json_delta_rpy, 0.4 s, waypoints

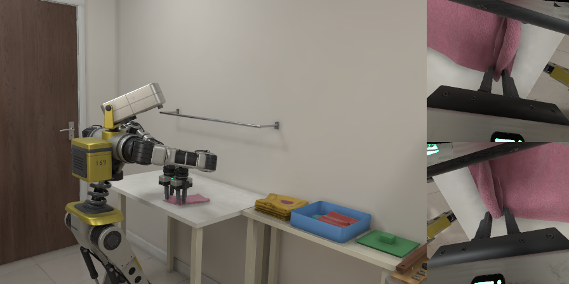R 413 -30 24, 0 0 -100, 100 -1 0, 27. L 414 73 22, 0 0 -100, -100 1 0, 20. Base. Camera -818 -1499 649, 69 70 -16, 72 -70 4

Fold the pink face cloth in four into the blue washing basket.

{"right": {"position": {"x": 0.0, "y": -0.1, "z": -1.5}, "rotation": {"roll": -0.1, "pitch": 0.0, "yaw": 0.0}, "grip": 0.36}, "left": {"position": {"x": 0.1, "y": -0.1, "z": -3.9}, "rotation": {"roll": 0.1, "pitch": 0.0, "yaw": 0.0}, "grip": 0.25}}
